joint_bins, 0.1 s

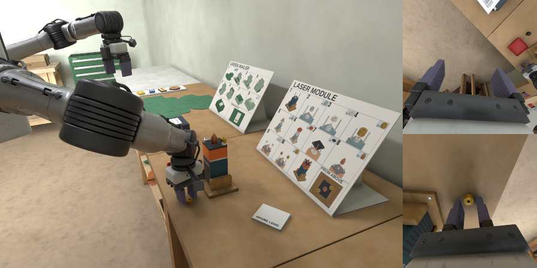R joints 54 91 -88 115 75 -59 -47, 318 -507 19, 0 0 -100, -97 26 0, 28. L joints 103 6 -85 94 103 -95 89, 441 -80 330, 0 0 -100, 0 -100 0, 94. Torso joints 361. Base. Camera -128 -963 495, 69 60 -40, 63 -77 -6

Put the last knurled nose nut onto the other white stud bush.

128 128 128 128 128 128 128 24 128 128 128 128 128 128 128 255 128 128 128 128
